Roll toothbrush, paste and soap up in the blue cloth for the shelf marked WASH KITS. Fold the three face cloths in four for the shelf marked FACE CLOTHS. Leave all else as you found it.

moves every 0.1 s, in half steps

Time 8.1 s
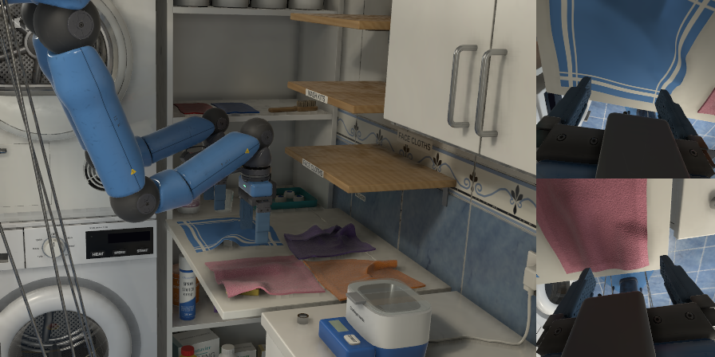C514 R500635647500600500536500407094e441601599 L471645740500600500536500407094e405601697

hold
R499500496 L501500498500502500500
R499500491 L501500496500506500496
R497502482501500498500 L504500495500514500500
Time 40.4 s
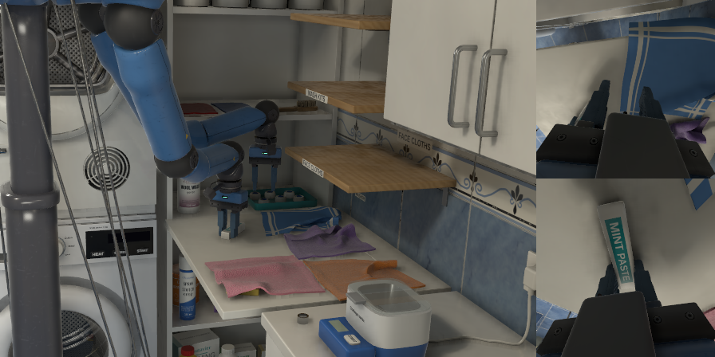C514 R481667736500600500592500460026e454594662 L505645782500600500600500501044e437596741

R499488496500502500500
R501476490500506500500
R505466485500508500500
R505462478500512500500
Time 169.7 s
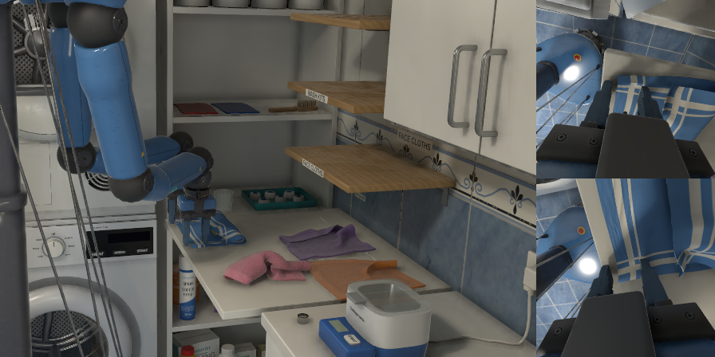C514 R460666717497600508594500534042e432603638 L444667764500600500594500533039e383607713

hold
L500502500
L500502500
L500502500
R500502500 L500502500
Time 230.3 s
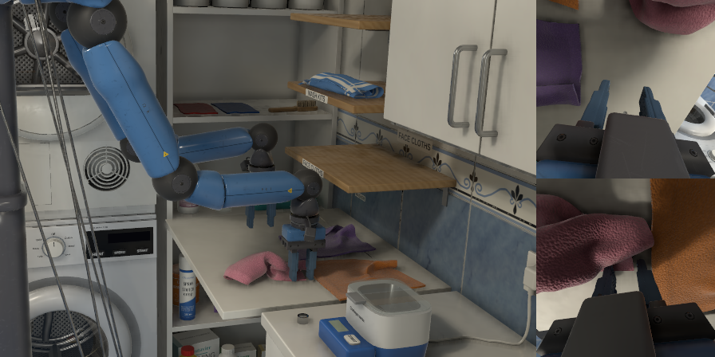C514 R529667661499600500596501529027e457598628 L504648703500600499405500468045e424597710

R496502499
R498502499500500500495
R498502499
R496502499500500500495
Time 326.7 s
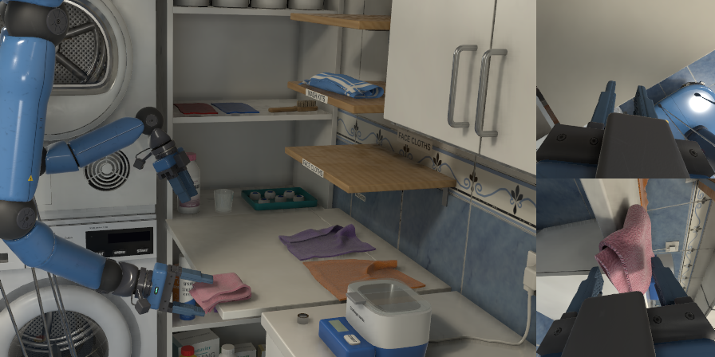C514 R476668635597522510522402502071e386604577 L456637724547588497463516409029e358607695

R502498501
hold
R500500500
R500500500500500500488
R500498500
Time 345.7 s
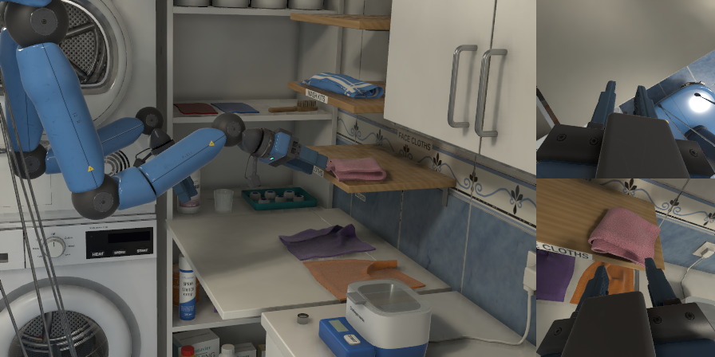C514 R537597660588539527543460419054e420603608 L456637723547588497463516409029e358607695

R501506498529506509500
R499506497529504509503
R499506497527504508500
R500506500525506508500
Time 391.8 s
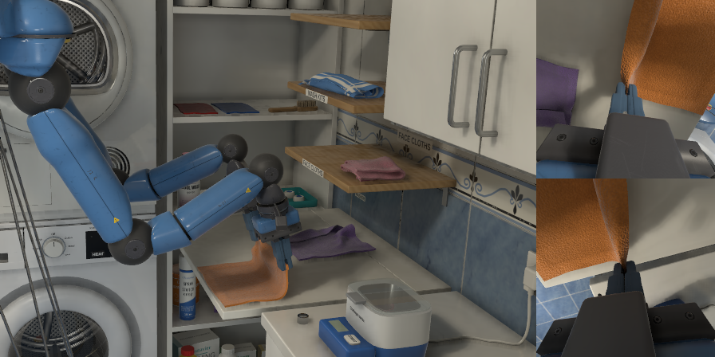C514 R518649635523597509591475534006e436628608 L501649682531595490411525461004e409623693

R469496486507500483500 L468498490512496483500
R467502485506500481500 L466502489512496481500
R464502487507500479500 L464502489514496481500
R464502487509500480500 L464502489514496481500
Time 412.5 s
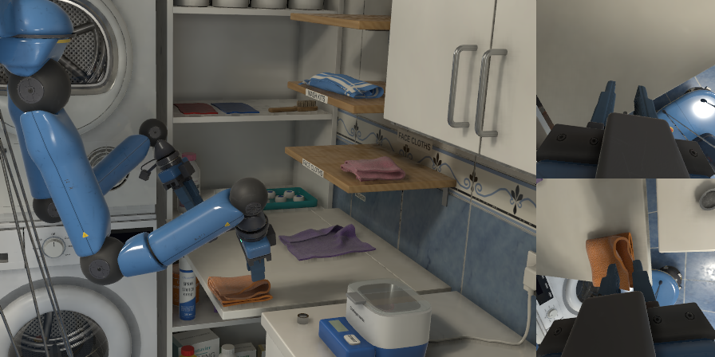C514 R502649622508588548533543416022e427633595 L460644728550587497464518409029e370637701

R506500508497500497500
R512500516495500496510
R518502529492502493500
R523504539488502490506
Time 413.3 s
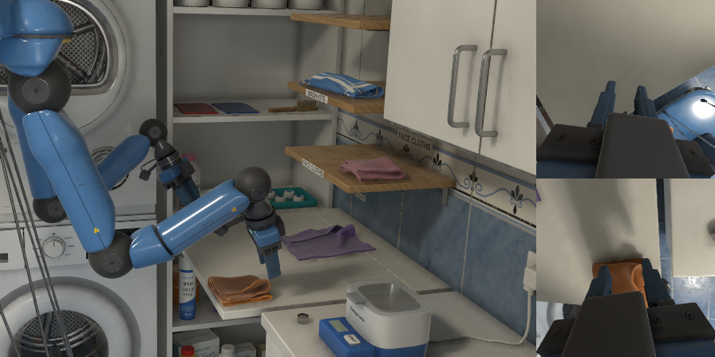C514 R511650635520592533535525410045e429632602 L460644728550587497464518409029e370637701

R518512537485502487500
R514514536484502491500
R510522535483504495500
R506530533484504499500
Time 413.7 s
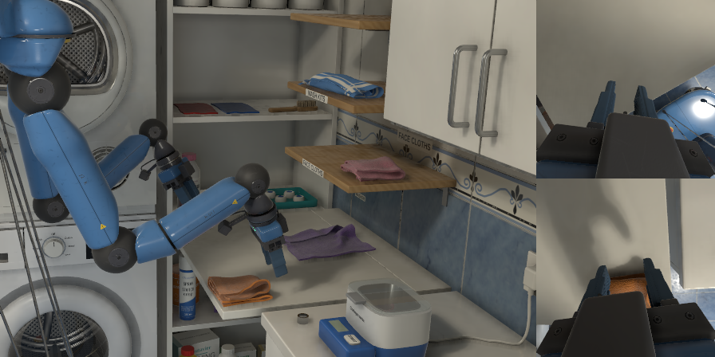C514 R514654643527594521534511407050e430631607 L460644728550587497464518409029e370637701

R504536528484502503500
R503538524486502504500
R499532516489502503500
R497520510491502501500
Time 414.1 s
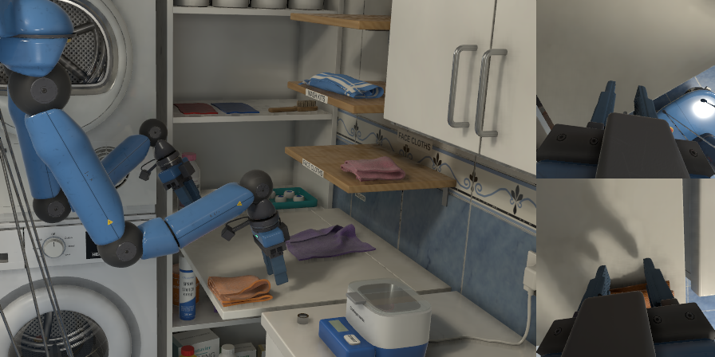C514 R515662648524597510532502405050e432630611 L460644728550587497464518409029e370637701

R498508506
hold
R500500500
hold
hold
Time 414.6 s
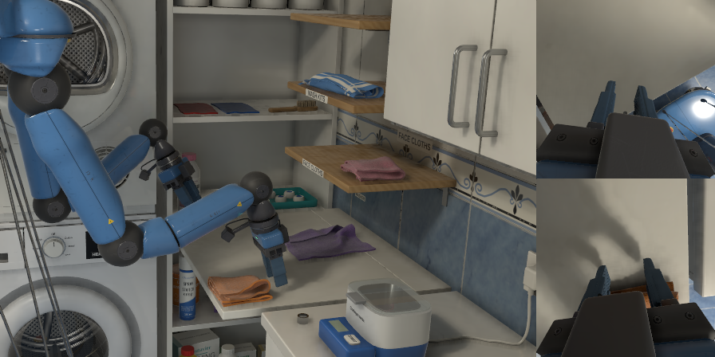C514 R515663649524597508532500405050e432630612 L460644728550587497464518409029e370637701

R500504500
R498508499
R494512498
R493514496
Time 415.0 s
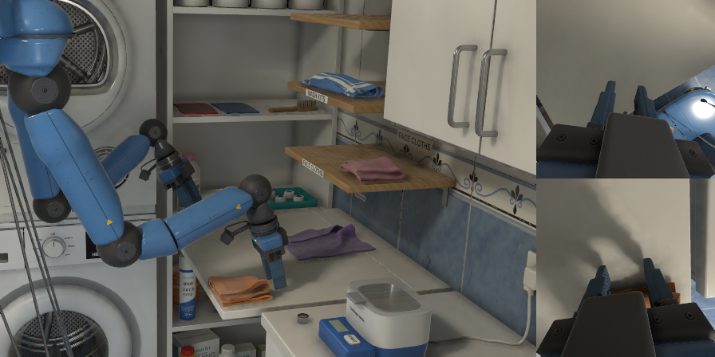C514 R514665649524597508532500405050e431630611 L460644728550587497464518409029e370637701

R491510495
R489504496
R485500495
R483500493
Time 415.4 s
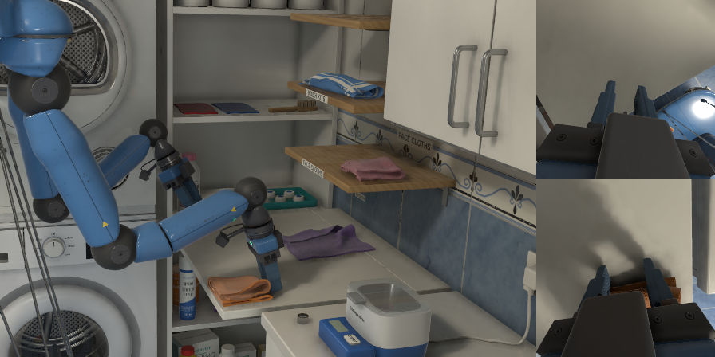C514 R512666648524597508532500405050e428631610 L460644728550587497464518409029e370637701

R483500493
R481500494
R479500493
R478500491
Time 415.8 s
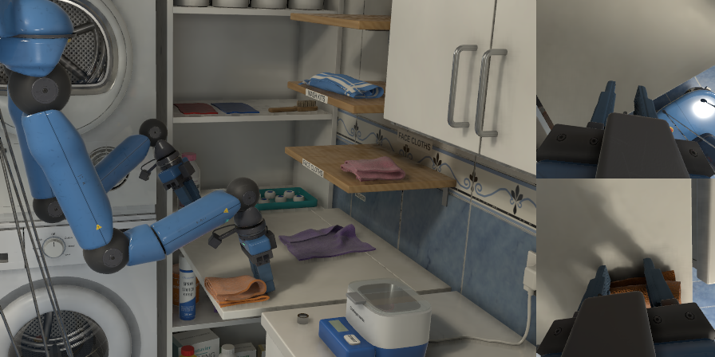C514 R508666647524597508532500405050e425633608 L460644728550587497464518409029e370637701

R480500491
R480500491
R483500493
R489500496
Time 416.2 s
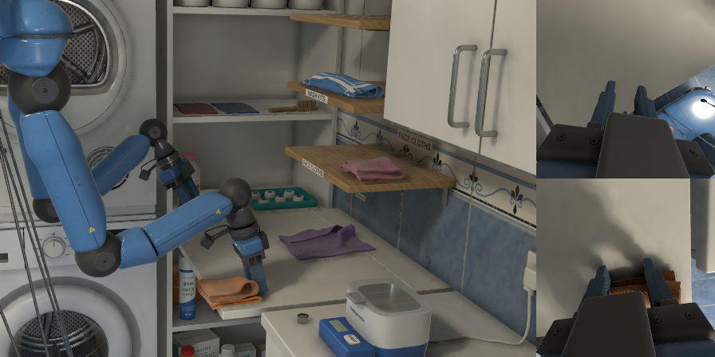C514 R503666645524597508532500405050e421634607 L460644728550587497464518409029e370637701

R494500498
hold
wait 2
R498500499
hold
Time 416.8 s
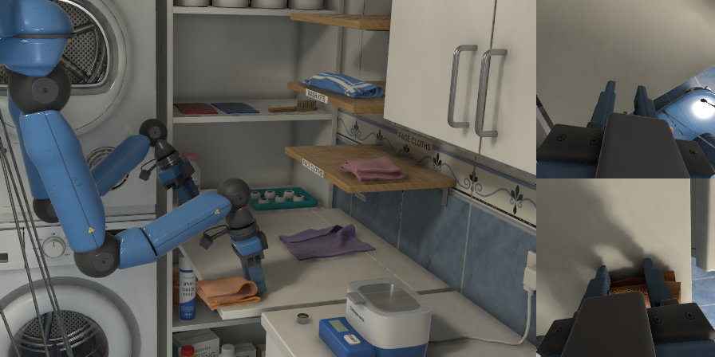C514 R503666645524597508532500405050e420634606 L460644728550587497464518409029e370637701

R496500499
R494500498
R494500498
hold
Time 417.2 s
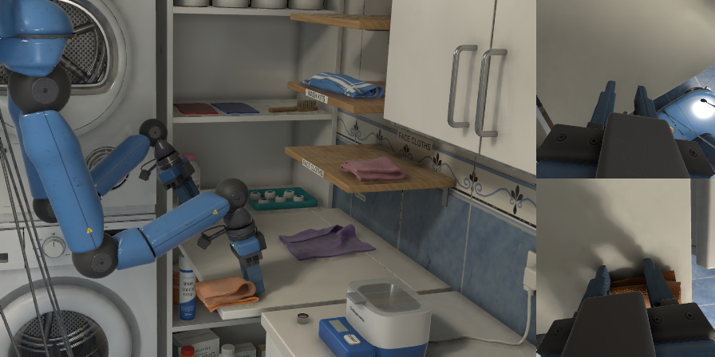C514 R502666644524597508532500405050e419634606 L460644728550587497464518409029e370637701

hold
hold
R508488502501500496500
R515476505502500492500
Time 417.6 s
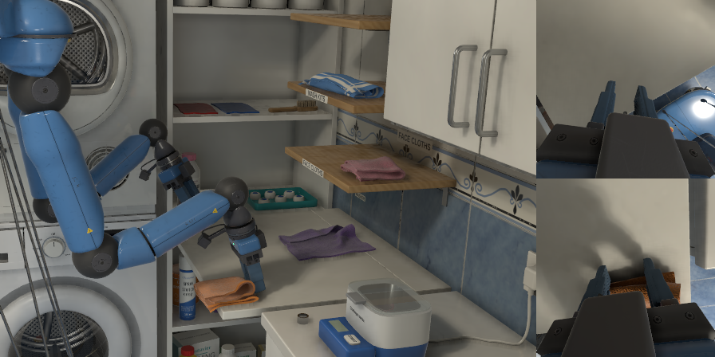C514 R503664645526596509532500405050e420634606 L460644728550587497464518409029e370637701

R515464505501496490500
R510454503500490485500
R500450500498484480500
R493452496496482480500
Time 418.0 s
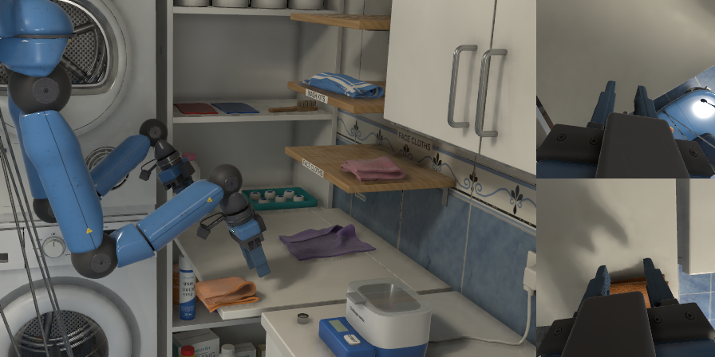C514 R504655645537592511540495409050e419635606 L460644728550587497464517409029e370637701

R487462494496480480500
R483476493494480479500
R480488491490480480500
R476496488485482483500
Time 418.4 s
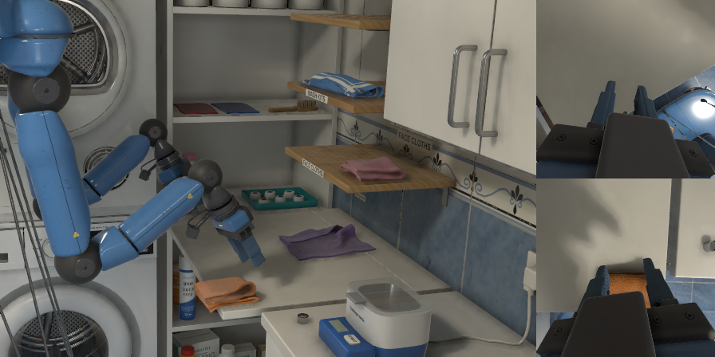C514 R501650644547587512551484415050e411636603 L460644728550587497464517409029e370637701

R471498487485482483500
R464498487485482483503
R461500485484482484500
R459500485484482484500
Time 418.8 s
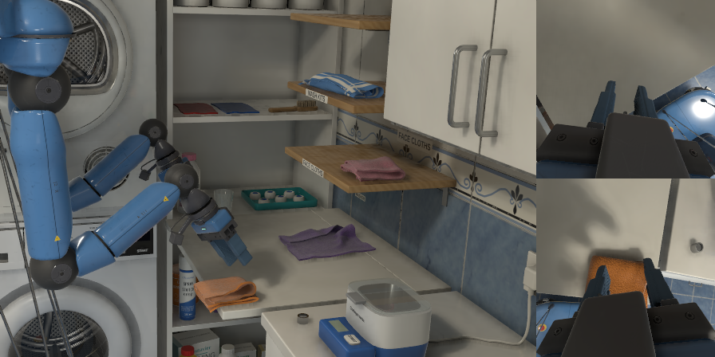C514 R493649641556582508559467426050e400638597 L460644728550587497464517409029e370637701

R455500484483482482500
R454500486483482482500
R454500486485482483500
R456498486485482483500
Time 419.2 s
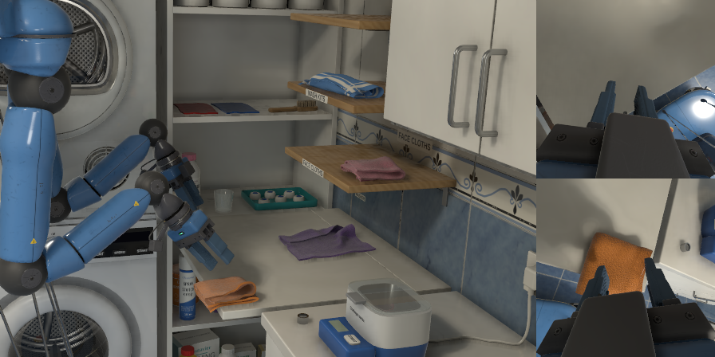C514 R483649638566575507562450440053e388637587 L460644728550587497464517409029e370637701

R458498487484482484500
R459498489484484484503
R465500491485484483500
R469500492485482483500
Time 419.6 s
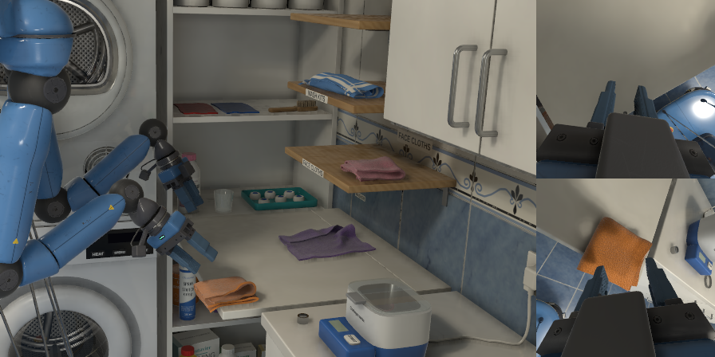C514 R473649635575566507562434457056e379634575 L460644728550587497464517409029e370637701

R473502492483484482500
R475506492481488479500
R477512493481490479500
R479516493483490480500
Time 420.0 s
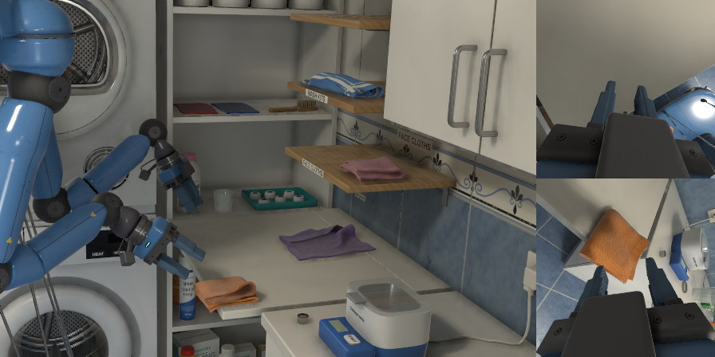C514 R468651633583555506554420474056e377630564 L460644728550587497464518409029e370637701

R480520496483488480503
R480524496481488479500
R480526496481488479500
R484526497483488480500
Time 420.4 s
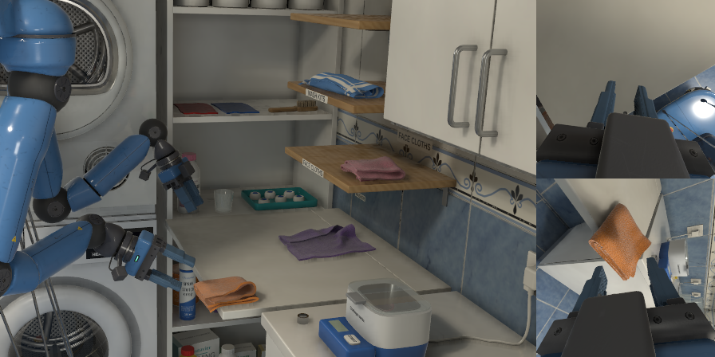C514 R464655633590544507544411488059e381627555 L460644728550587497464518409029e370637701

R486528498485490481500
R488526498485492483500
R490520499488494486500
R494514500492496491500
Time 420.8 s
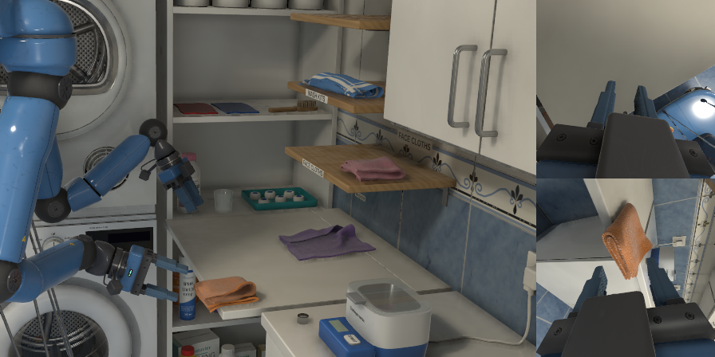C514 R461661632594532509531405502059e386626551 L460644728550587497464518409029e370637701

R498506499497498497500
hold
R500500500
hold
hold
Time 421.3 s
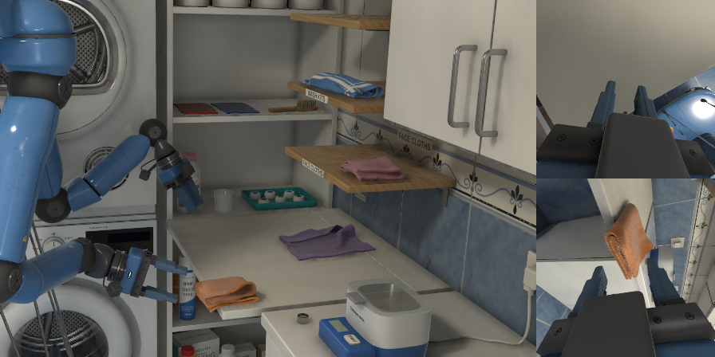C514 R461661632595531509531405503059e387626551 L460644728550587497464518409029e370637701

R502504501501500498500
R504508501500500494503
R510514501501500490500
R514518502502500486500
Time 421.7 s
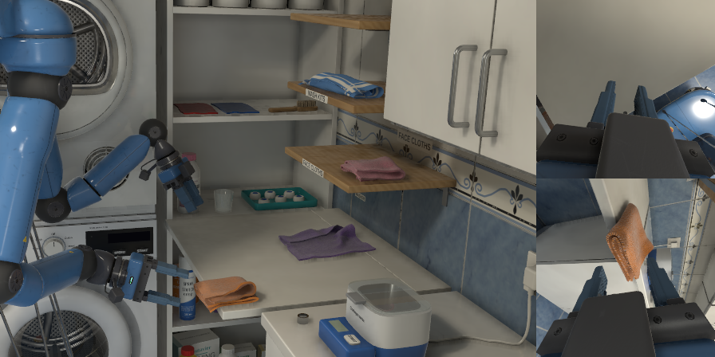C514 R463664633596525510525403502060e387626552 L460644728550587497464518409029e370637701

R518516502503500484500
R520512502500500485500
R522508503500500492500
R524504503501500496500
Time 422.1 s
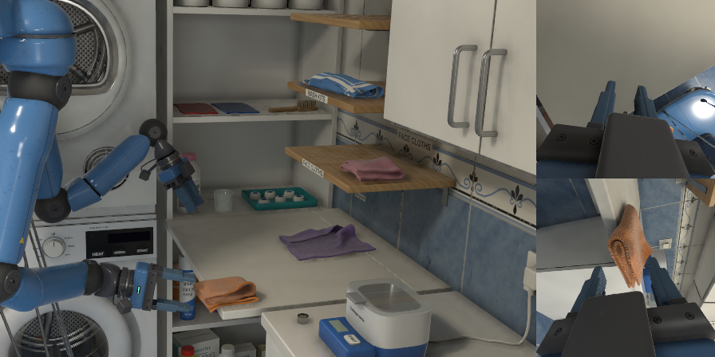C514 R467666633598517510517401502062e384628557 L460644728550587497464518409029e370637701

R527504502501500496500
R530504503
R530502503
R529500503499500497500
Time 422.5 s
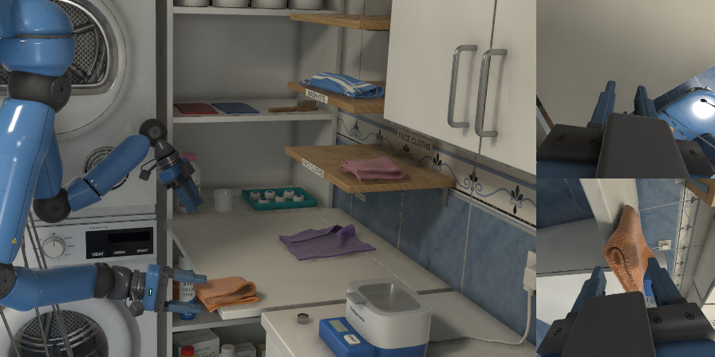C514 R473667634598515510515401501062e380630562 L460644728550587497464518409029e370637701

R522500503
R514500502
R506500502
hold
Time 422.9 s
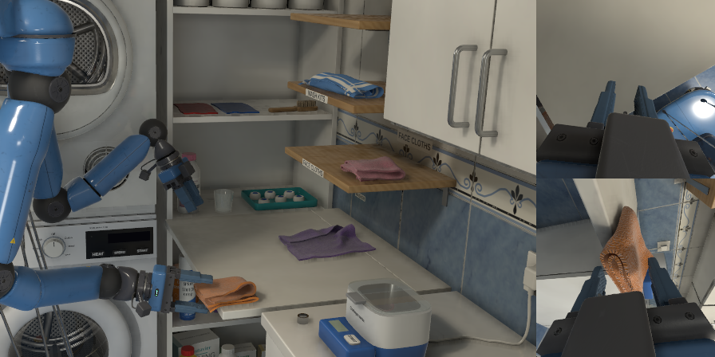C514 R477667634599514510514401502062e379631565 L460644728550587497464518409029e370637701

hold
R500498500500500500490
R500496500500500500479
hold
R499496497500500500469
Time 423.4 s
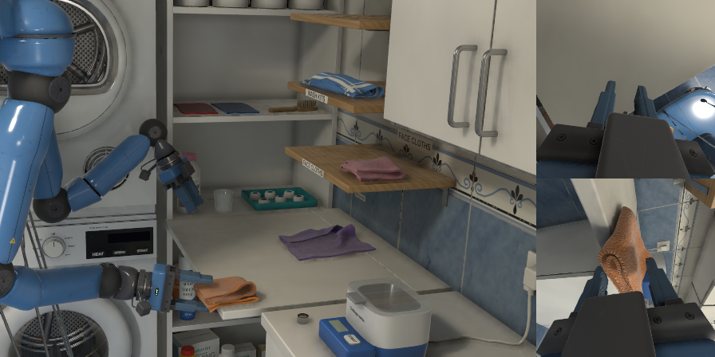C514 R477666634599514510514401502050e379631565 L460644728550587497464518409029e370637701

hold
R500496500500500500479
hold
R500498500500500500497
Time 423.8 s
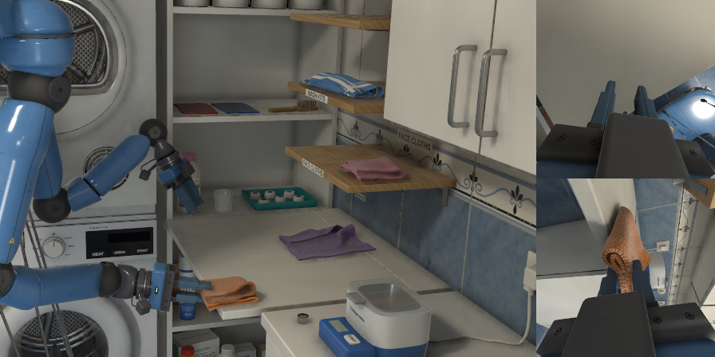C514 R477666634599514510514401502022e378630565 L460644728550587497464518409029e370637701

R500498500500500500490
hold
R500500500502500501497
hold
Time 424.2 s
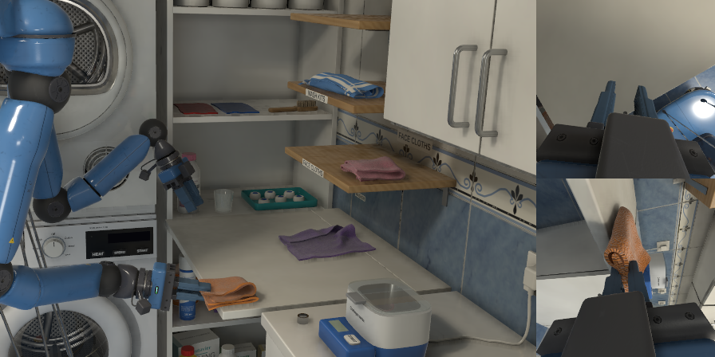C514 R477666634598515510515401501012e378630565 L460644728550587497464518409029e370637701

hold
R498498499501500498494
R498498499499500497494
R500500500500500500495
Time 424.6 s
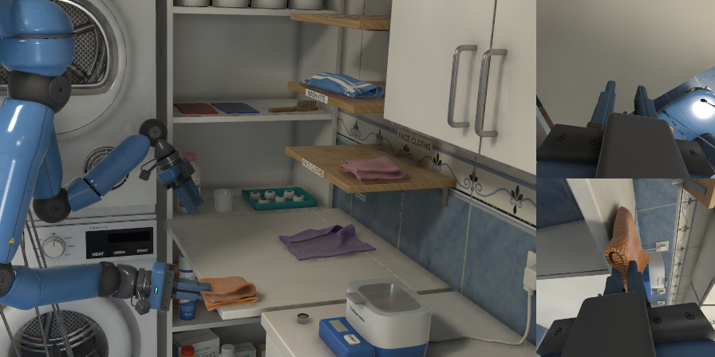C514 R476665634599514510514401501010e378630565 L460644728550587497464518409029e370637701

R500500500500500500495
R500500500500500500495
hold
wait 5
R500490500501500498500
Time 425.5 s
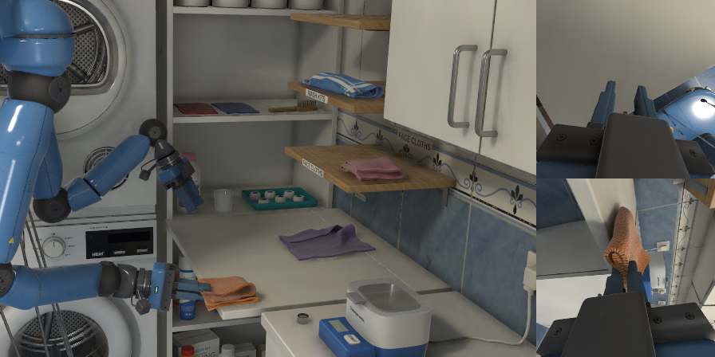C514 R477666634598515510515401501010e378630565 L460644728550587497464518409029e370637701

R502480501501500496500
R504468501500500494500
R505458504500500492500
R505450506500500492500
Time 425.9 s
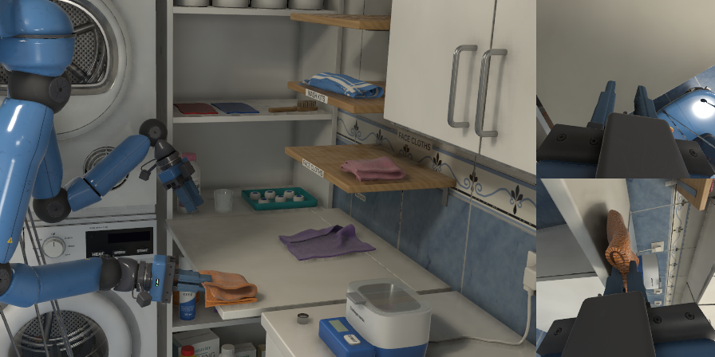C514 R477660634599512510512401501010e378630564 L460644728550587497464518409029e370637701

R506446506500500492500
R507446511
R508448515502500494500
R509450519502500494500
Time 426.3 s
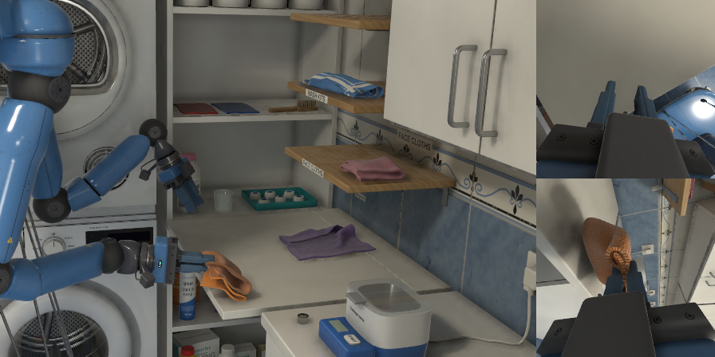C514 R479649636599508510508400501010e378630564 L460644728550587497464518409029e370637701

R510450522500500494500
R511450526500500494500
R510452528
R510452528502500494500
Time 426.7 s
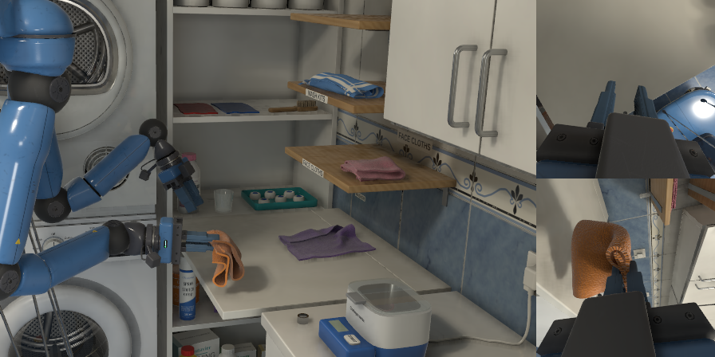C514 R481637642599505510505400500010e381632568 L460644728550587497464518409029e370637701

R510452528
R512454527500500494500
R512454527
R513454525499500496500
